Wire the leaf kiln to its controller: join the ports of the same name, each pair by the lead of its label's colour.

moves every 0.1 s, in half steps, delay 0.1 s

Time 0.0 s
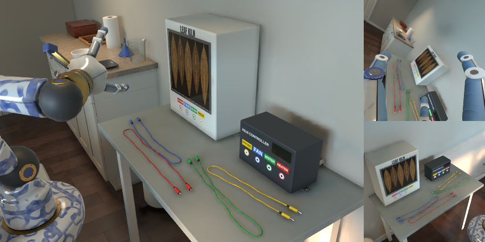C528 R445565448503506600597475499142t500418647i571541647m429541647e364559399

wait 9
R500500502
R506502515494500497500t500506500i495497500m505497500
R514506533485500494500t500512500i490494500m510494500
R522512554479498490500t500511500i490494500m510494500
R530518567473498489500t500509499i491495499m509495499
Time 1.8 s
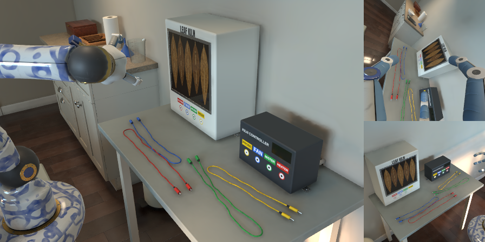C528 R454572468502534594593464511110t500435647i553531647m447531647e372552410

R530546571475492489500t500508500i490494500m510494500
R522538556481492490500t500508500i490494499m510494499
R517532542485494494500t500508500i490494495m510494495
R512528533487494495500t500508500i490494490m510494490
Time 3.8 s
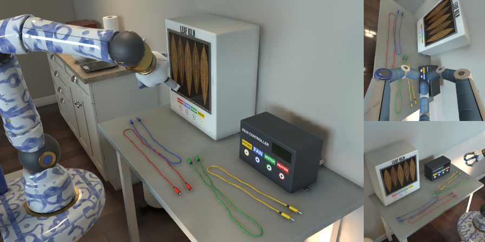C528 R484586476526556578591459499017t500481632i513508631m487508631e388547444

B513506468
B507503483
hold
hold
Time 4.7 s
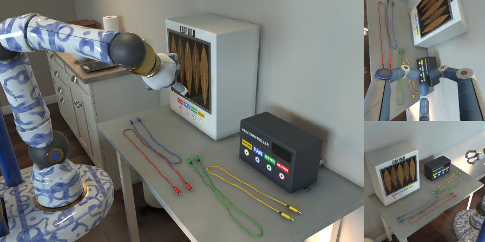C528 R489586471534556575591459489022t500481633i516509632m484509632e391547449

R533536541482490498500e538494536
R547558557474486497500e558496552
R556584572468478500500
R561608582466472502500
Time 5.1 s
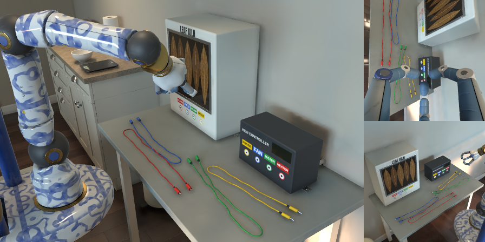C528 R496594480530566569590457502022t500481633i516509632m484509632e399546456

R560632588468468503500e607520559
R552656591474464505500e616532548
R539668584483462506500e619546539
R523668582491462507500e614556530
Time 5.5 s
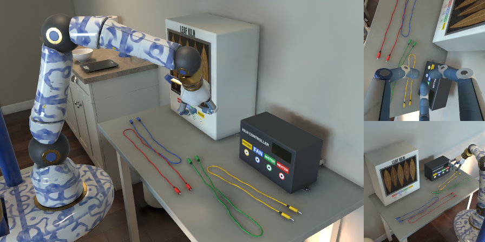C528 R508622498512581557587464533022t500481633i516509632m484509632e423551469

R508656576497466508500e602560517
R495636565503472508500e589560506
R490610555507478507500e572554498
R487582544509484505500e554546496
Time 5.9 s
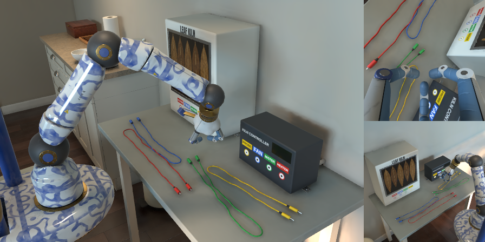C528 R511657515491584554577471557022t500481633i516509632m484509632e447564474

R489550529508490501500e534530494
R494522515504494500500
hold
R500500500
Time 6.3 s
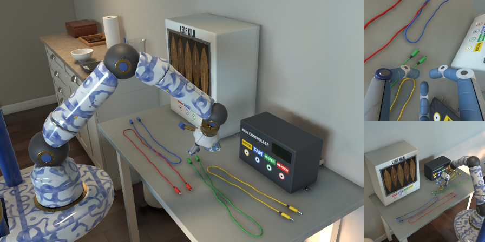C528 R508669522484581557572470563022t500481633i516509632m484509632e455571473

hold
hold
R497516510500494500500
R494532521500486500500
R495544525500480502500
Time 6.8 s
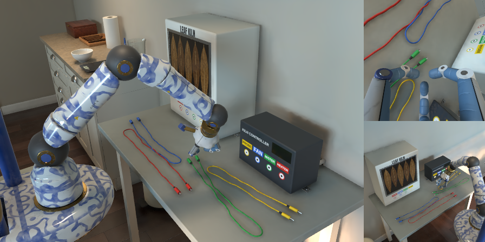C528 R508672524482581556570470565022t500481633i516509632m484509632e456573474

R493548525502474500500
R492548523502474500500
R494544521500480500500
R496540515500488500500
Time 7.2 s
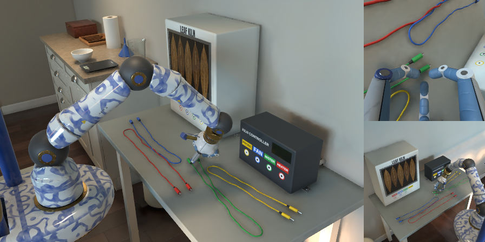C528 R506682529471580552557470577022t500481633i516509632m484509632e463582477

R497534510
R499524506
R498516502
hold
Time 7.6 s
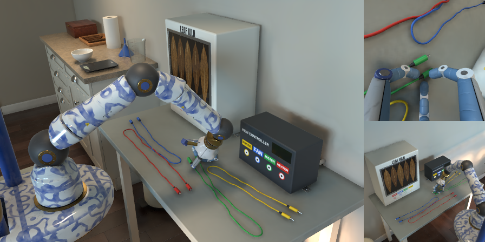C528 R506688531469580551554471579022t500481632i516509632m484509632e466587479

hold
hold
Rt500505501i496498501m503497501
hold
Rt500505500i496498500m503497500
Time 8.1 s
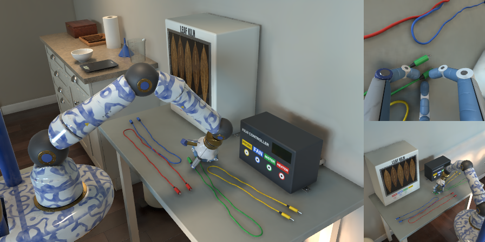C528 R506688531470581551554471579020t500482632i516509633m485510632e466587479

Rt500505500i495497500m504497500
Rt500504500i495497500m504497500
Rt500504500i495497499m504497500
Rt500501499i496498498m502498498
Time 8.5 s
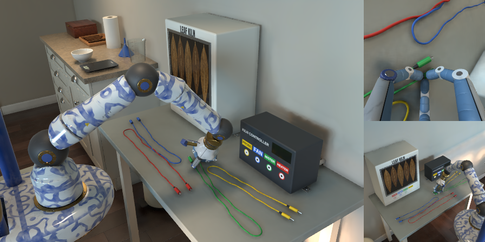C528 R506689531470581551554471579009t500489633i511506633m489507633e466587479

Rt500504497i494497496m505496496
R500500502
R500488500
R502476498m505496497
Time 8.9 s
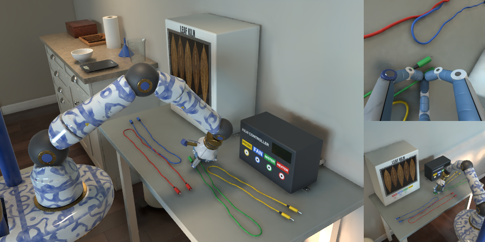C528 R506688531470581551554471579005t500489632i508504631m490506632e466587479

R505464493t500504498i497498499m505496497
R507464489m506496496
R507474489t500505497i496498498m507495495
R505484491t500506496i495497497m508495494
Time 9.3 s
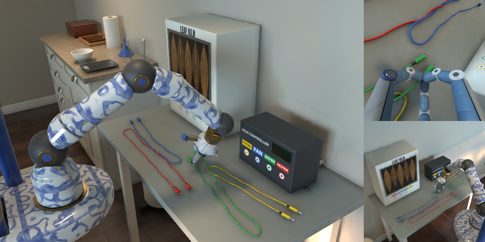C528 R507682530470580551554470579002t500490632i505503630m491506633e464584478

Ri495497496m509494493
Rt500507496i494496496
R500500500t500508495i493496495m510493492
hold
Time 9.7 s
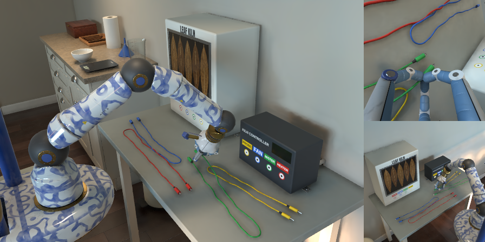C528 R507680529470580551554470579001t500490632i505503630m491506633e464583477

R502488498500502500500
R506466495500508500500
R495452511500520500500m510493492
R477454545500536500500t500507495i494496496
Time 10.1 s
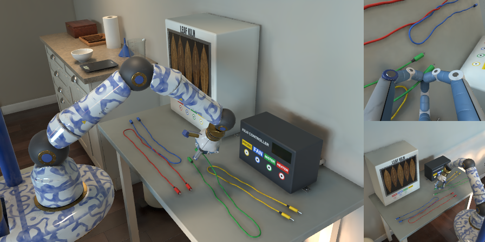C528 R508677528471580552556470577001t500491632i505503630m491506633e463581477

R462468575500548500500
R457486585500554500500
R457496583502558500500
R460500579502558500500t500509494i492495494m511492491
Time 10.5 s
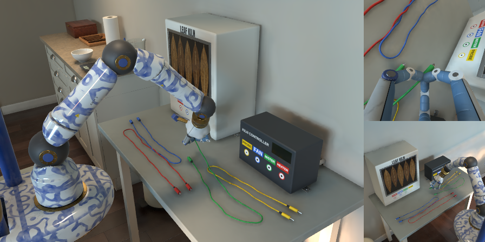C528 R501670542490580559579470554001t500491633i505503630m491506633e451569480

R462500575500558500500m512492490
R462500573500558498500t500510493i491494493m513491489
R465500564500552498500e463486530
R470500554500542498500
